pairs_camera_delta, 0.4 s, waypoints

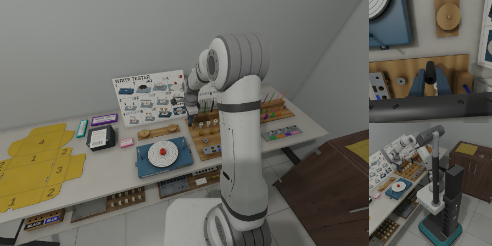R 32 -18 803, 0 67 74, -27 -71 65, 19. Base. Camera 1544, 0 -68 -74

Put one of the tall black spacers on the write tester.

position x=-120 y=+50 z=-101 rotation rx=-0.1 ry=-0.1 rz=+0.0 grip=-7 | base forward=+0 left=+0 turn_left=+0.0
